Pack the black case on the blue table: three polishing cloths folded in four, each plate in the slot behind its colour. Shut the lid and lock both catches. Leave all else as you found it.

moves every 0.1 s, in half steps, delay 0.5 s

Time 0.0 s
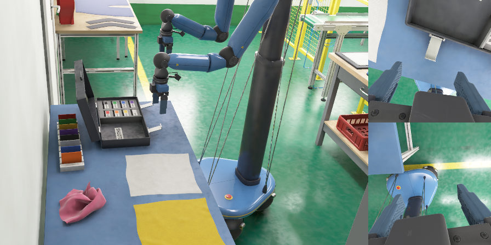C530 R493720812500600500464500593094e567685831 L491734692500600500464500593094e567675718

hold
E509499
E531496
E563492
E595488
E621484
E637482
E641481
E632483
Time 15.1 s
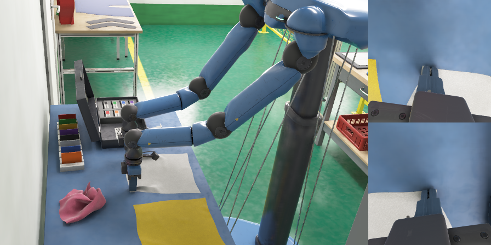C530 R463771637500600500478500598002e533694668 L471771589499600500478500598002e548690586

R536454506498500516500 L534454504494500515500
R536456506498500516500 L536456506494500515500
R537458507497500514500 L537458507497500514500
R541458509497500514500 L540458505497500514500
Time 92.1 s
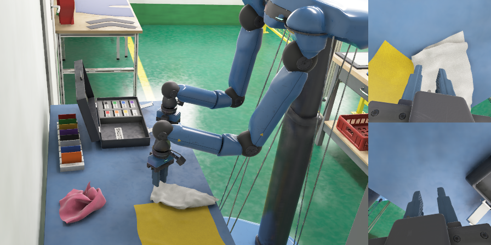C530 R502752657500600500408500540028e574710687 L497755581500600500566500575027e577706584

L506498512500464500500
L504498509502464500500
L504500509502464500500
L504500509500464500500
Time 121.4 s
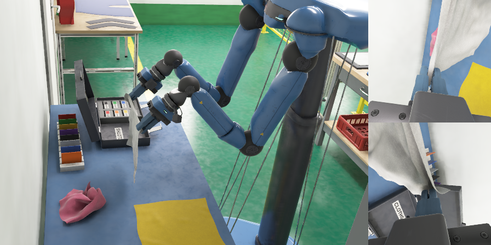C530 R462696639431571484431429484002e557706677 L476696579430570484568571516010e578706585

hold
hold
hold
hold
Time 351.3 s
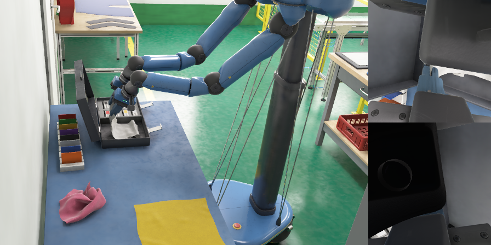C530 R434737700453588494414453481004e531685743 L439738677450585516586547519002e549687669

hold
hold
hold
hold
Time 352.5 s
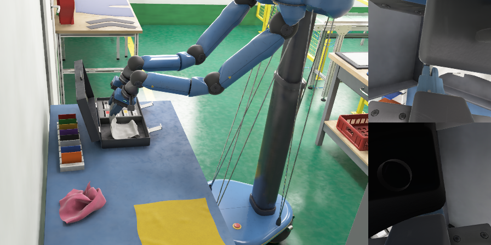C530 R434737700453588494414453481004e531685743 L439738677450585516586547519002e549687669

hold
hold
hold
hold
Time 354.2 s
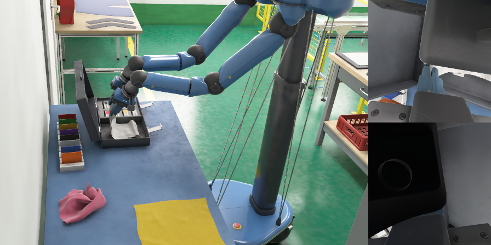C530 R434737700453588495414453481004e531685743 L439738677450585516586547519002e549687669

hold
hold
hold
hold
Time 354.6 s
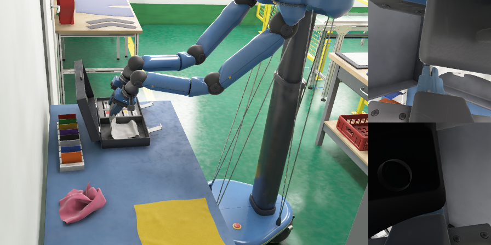C530 R434737700453588494414453481004e531685743 L439738677450585516586547519002e549687669

hold
hold
hold
hold
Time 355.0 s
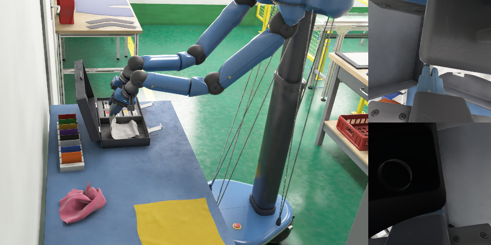C530 R434737700453588494414453481004e531685743 L439738677450585516586547519002e549687669

hold
R500498500 L500498500
R500490500 L500490500
R498480500 L499480498
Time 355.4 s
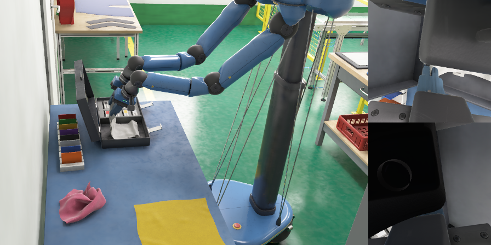C530 R434737700453588494414452481004e531685743 L439738677450585516586547519002e549687669

R499470498500500502500 L499470498500500502500
R499462498 L499464498
R499462498500502502500 L499460498500500502500
R497462497499502504500 L497460497
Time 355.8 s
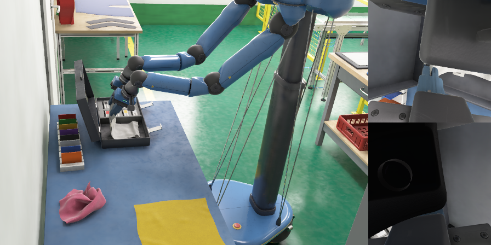C530 R434737700453588494414453481004e531685743 L439737677450585516586547519002e549687669

R497468497 L499468498500500502500
R499476498 L499478498
R500486498 L498488500
hold
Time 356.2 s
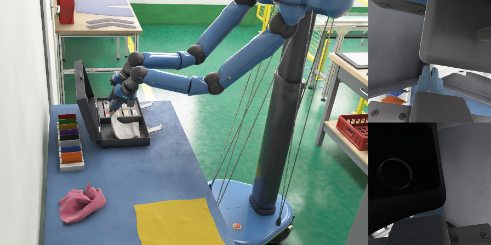C530 R434731699452588494414452481004e531685743 L439732676449585515586548519002e549687669

R500500500
hold
hold
R500500500500500502500
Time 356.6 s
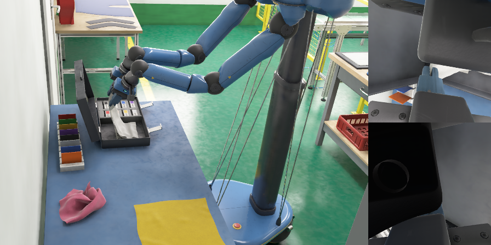C530 R433724699451587494415450482004e531684742 L438725676448584515585550518002e548686669

hold
hold
hold
hold
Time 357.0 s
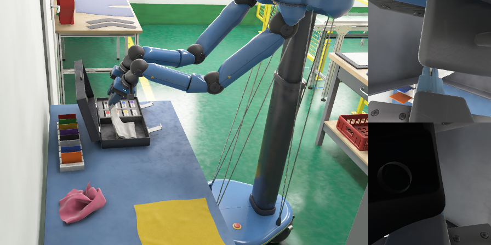C530 R433724699451587494415451482004e530684742 L438724676448584515585549518002e548686669

R500508502 L500510500
R497520503500500498500 L498520501
R493532503 L494532501500500498500
R492538500500500498500 L491538502
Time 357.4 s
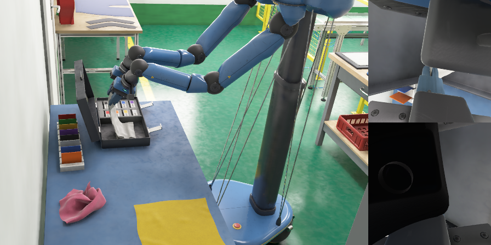C530 R433724699450586494415450482004e531684742 L438724676448584515585549518002e548686669

R491542502501500496500 L491542502500498498500
R493542503 L493542503
R501538504 L501538504
R511534507500500502500 L511532507
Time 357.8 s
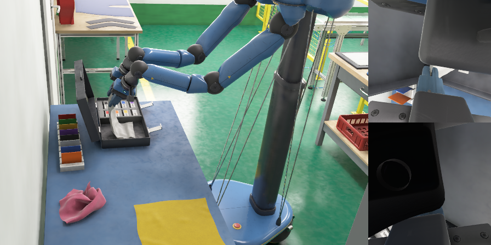C530 R433726699451587494415451482004e530684743 L438726676448584515585549518002e548686669

R521530509499500504500 L523528507499500504500
R528526511499500506500 L531526509499500506500
R533524510498500508500 L533524510499500506500
R535522510498500508500 L533522510499500506500
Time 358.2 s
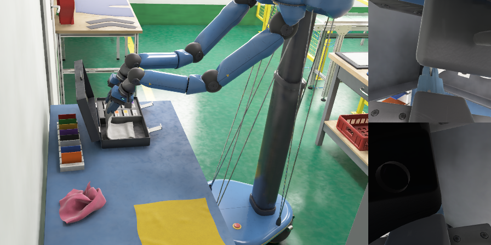C530 R431735699453588495414453481004e528682742 L436736676449585515586548519002e546684669

R535524510499500506500 L533524510499500506500
R533526510499500506500 L533526510499500506500
R531526509498500508500 L531526509498500508500
R529528507498500508500 L529528509498500508500
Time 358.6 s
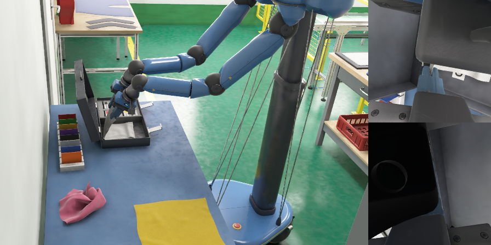C530 R435743701450587494415450482004e533687744 L440743678447584515584550519002e551689670

R529528507499500506500 L529528509498500508500
R529530509499500506500 L529528509498500508500
R527532508498500508500 L527530508499500506500
R523532505498500508500 L525532508499502506500
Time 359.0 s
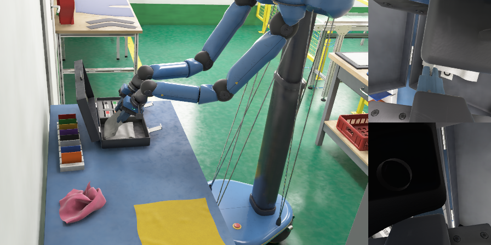C530 R442748703446584493418446482004e542695749 L447748680443581514582554518002e560696671

R521532505499500506500 L523534505499502506500
R521534505499500506500 L521534505499500506500
R518528504499500506500 L516528504499500506500
R514522503 L512522503499500504500
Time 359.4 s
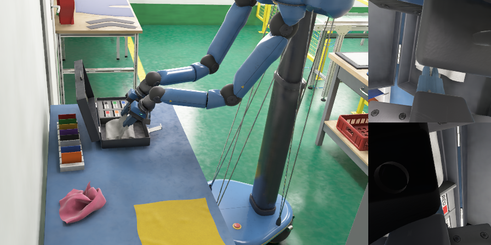C530 R449755705442581492421441483004e550700752 L454755682439578512579559518002e569701671

R508512502 L508512502
hold
hold
hold
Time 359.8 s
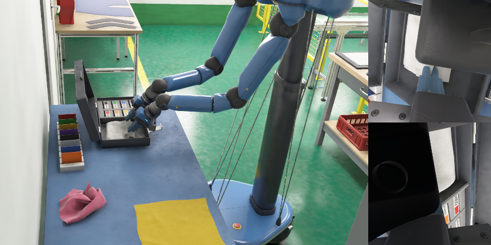C530 R454762706437578491424437484004e556703755 L459762683435575512576563517002e575704672

hold
hold
R500498500500500502500
hold
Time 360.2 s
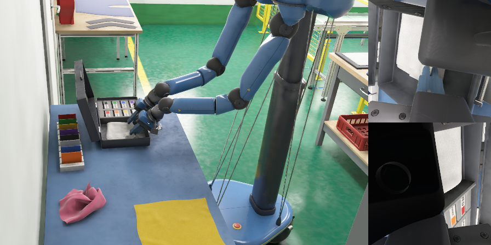C530 R456765707436577491425436484004e558704756 L460765684434574512575564516002e577704672

hold
hold
hold
hold
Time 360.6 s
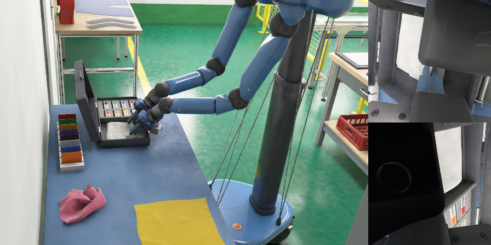C530 R456765707437577491425436484004e558704756 L460765684434574512575564516002e577704672

hold
hold
R504500501500500500516 L502500500500500502518
L504502501
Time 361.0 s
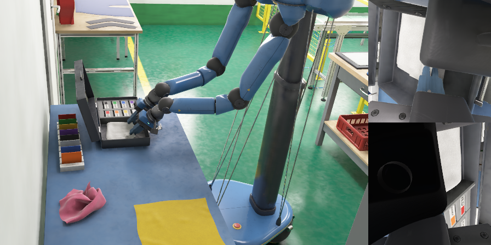C530 R456765707436576491425435484004e558704756 L460765684434574512575564516002e577704672

R504500501 L504502501500500500500
hold
hold
L502498500
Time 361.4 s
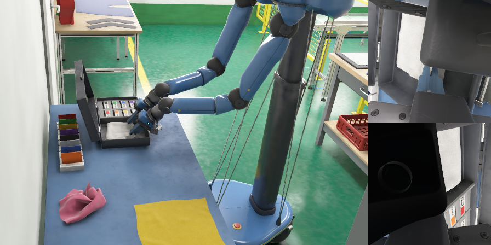C530 R456765707436576491425435484004e558704756 L460765684434574512575564516002e577704672

R506492501500500498500 L506492501500500498500
R513484505 L514486503
R521478505500500498500 L521478505500500498500
R525474506501500496500 L527472506501500496500
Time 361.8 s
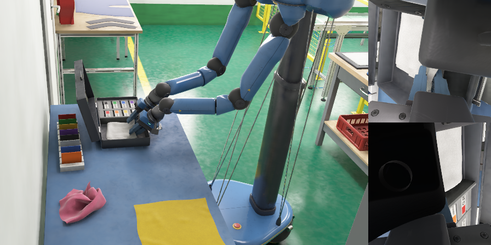C530 R456765707436576491425436484020e559704756 L461766684434574512575564516020e578705672

R525470506501500496500 L527468506501500496500
R525468506501500496500 L523468505501500496500
R523468505501500496500 L521470505501500496500
R519468505501500496500 L521468507501500496500
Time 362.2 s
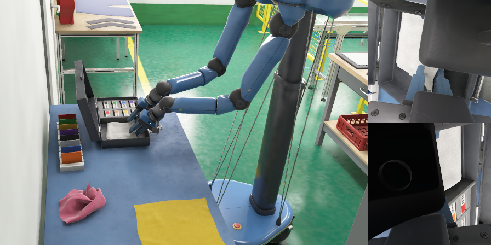C530 R458764707437577491425436484020e560705757 L462764684434574512575564516020e579705672

R521468505501500496500 L521468507501500496500
R521466505501500496500 L521466505501500496500
R521466505 L521466505
R523468505500500498500 L521468505500500498500
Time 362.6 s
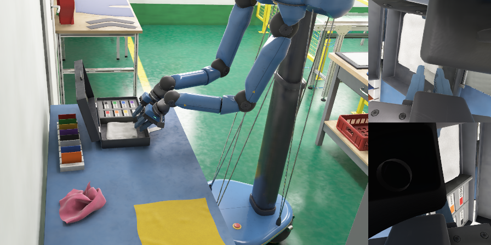C530 R463757709439579491423438483020e564707760 L468757685437576512577561517020e585707672

R523468505501500496500 L521468505501500496500
R521468505 L521466505
R521468505502500499500 L521468505500500498500
R521468505503500497500 L521470505501500496500
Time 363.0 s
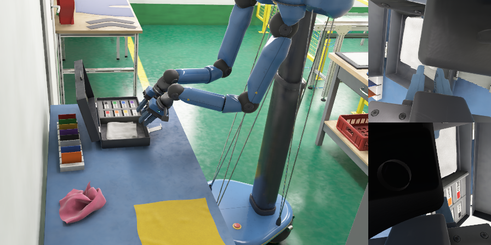C530 R468750710441581492421441483020e567707761 L473750687439578513579559517020e589708672

R518474504 L519474505
R512480503 L514480503
R506490501 L508490502
hold
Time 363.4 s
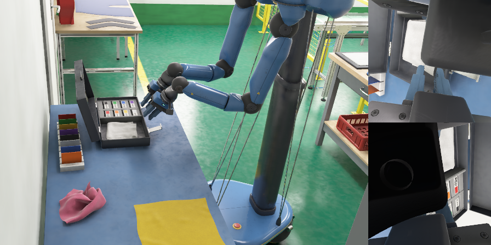C530 R473742711443582492420442483020e570708763 L478742688440579513580558518020e592709672

R500500500
hold
hold
B500502500
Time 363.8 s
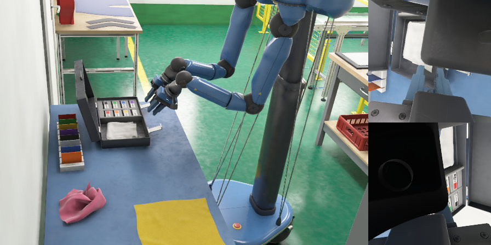C530 R477737712444583493419444482020e571708763 L482737688441580513581556518020e594709672

B500507500
B500514500
B500519500
B500524500
B499529500
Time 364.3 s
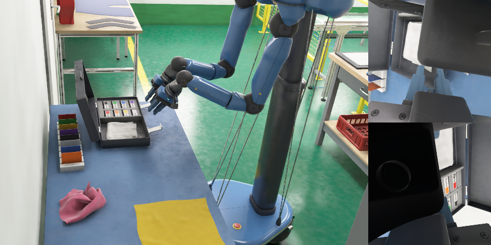C530 R477736712444583493419444482020e571708763 L482737689441580513581556518020e594709672

B499534500
B500538500
B500542500
B499546500
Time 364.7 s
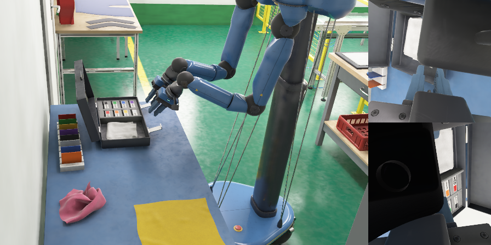C530 R478736707444583493419444482020e572708758 L483737684441580513581556518020e595709666

B499550500
L500498498 B499553500
B499555500
B499557500
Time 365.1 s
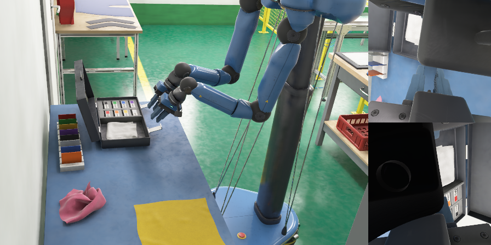C530 R482736692444583493419444482020e576708744 L487736669441580513581556518020e598709652

B500559499
B500561499
B499561500
B499561500
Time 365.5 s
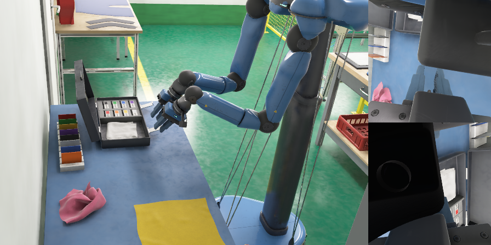C530 R487736671444583493419444482020e581708722 L492737648441580513581556518020e604709631

B499561500
B499561500
B499560500
B499558500
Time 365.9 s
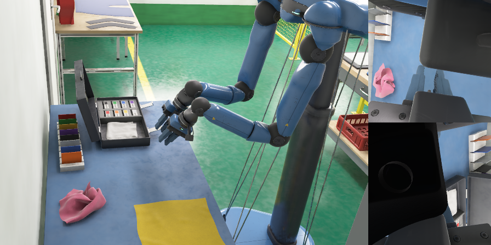C530 R493736645444583493419444482020e587708697 L498736622441580513581556518020e609709605

B499555500
B499553500
B499550500
B499546500
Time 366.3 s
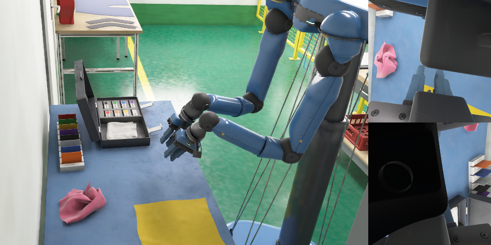C530 R500736618444583493419444482020e594708670 L505736595441580513581556518020e616709578

B500543500
B500539500
B500534500
L500500502 B499529500
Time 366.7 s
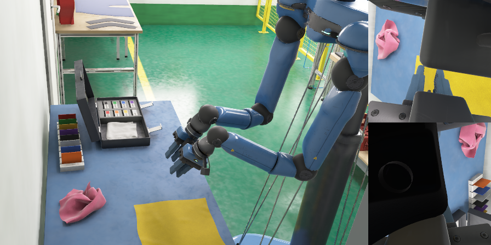C530 R506736594444583493419444482020e599708645 L510736571441580513581556518020e622709554

B499525500
B500519500
B500514500
B500509500
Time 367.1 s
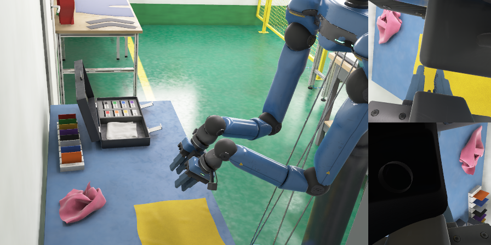C530 R510736575444583493419444482020e604708626 L515736552441580513581556518020e626709535

hold
hold
hold
hold
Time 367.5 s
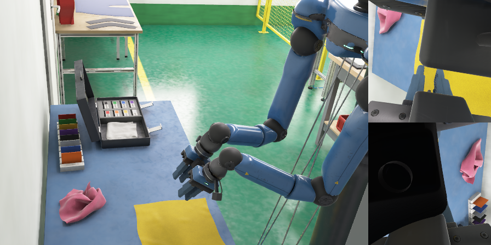C530 R513736564444583493419444482020e607708615 L518736541441580514581556518020e629709524

hold
hold
hold
hold
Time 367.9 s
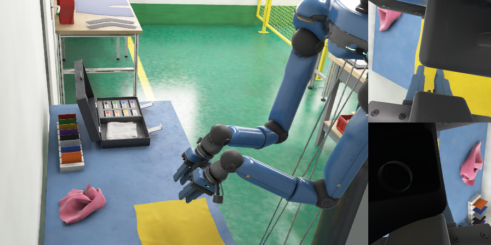C530 R513736561444583493419444482020e607708613 L518737538441580513581556518020e630709522

hold
hold
hold
R500508502501500494514 L503508488497498493514
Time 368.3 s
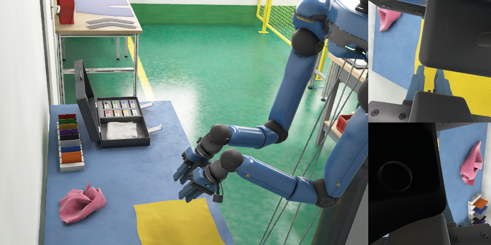C530 R513736562444583493419444482020e607708613 L518736539441580513581556518020e630709522

R497518505501498486500 L506518475497496485500
R493528511503498480500 L506528464495496478500
R493534515504498474500 L508534457492494473500
R493536513502498472500 L511534453492492472500
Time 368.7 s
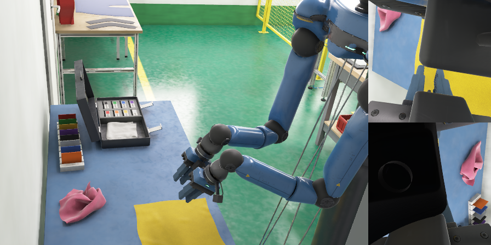C530 R513736562444583493419444482020e607708613 L518736539441580513581556518020e630709522

R495536513502498472500 L511534451492492472500
R495536513504498474500 L511534451492494472500
R495534513504498474500 L513534452492494472500
R494536515504498474500 L513534454492494472500
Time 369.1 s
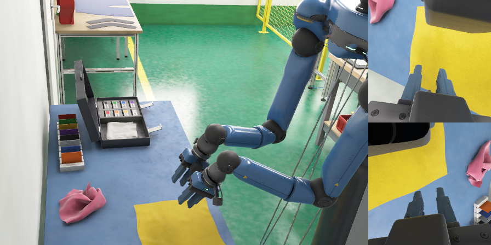C530 R513741564454589494413454480034e602707611 L519741533452587509587546518034e624708521

R494538517506498475500 L510534455492494472500
R493542521509500478500 L508540463494496474500
R495544523510500482500 L507548471495498476500
R496538519509500486500 L507542479498500481500
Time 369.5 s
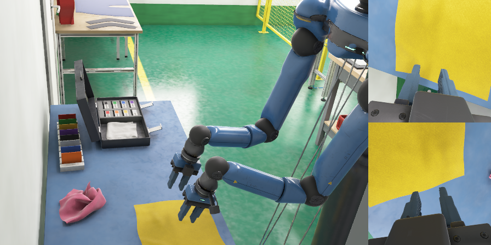C530 R511748566472596495407471478034e596705609 L521748523469595502593530521034e618706520

R497526514507500489500 L506530485499500485500
R500512508 L504516493
R502504502502500500500 L500502498
hold
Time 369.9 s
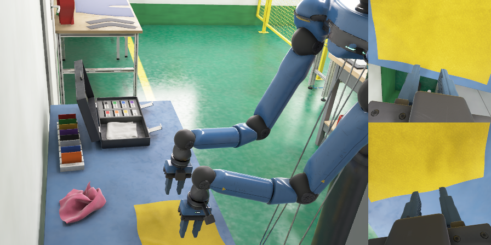C530 R510757570491600500403491477034e586701607 L524757514490599496597511523034e609703518

hold
hold
hold
R500514500 L500514500
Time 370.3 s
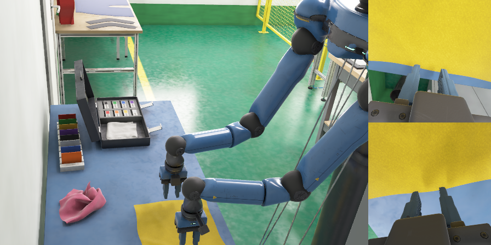C530 R509764573499600505403500476034e581699605 L524764510501600495597500523034e604700517

R500526500 L500526500
R500526500 L500528500
R500522500 L500524500
R500518500 L500518500
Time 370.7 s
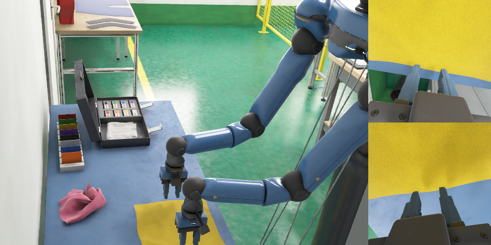C530 R509764573498600505403500476034e582699605 L525764510501600495597500523034e604700517

R500512500 L500510500
L500504500
R502502500
hold
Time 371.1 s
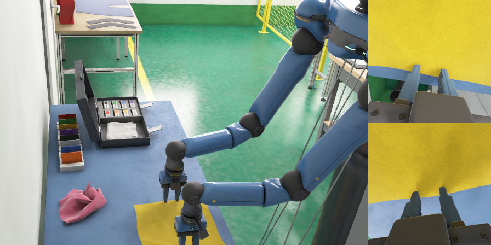C530 R509769573499600505403500476034e581698605 L524769510501600495597500523034e603700517

hold
R500502500500500500497 L502502500498500500497
hold
hold
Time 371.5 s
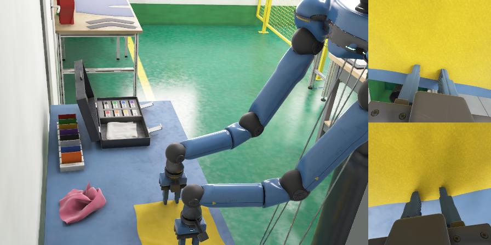C530 R509771573498600505403500476034e581698605 L524771510501600495597500523034e603700517

R500502500500500500508 L500504500500500500496
R500502500500500500497 L500504500500500500497
hold
L500504500500500500497
R500502502500500500497
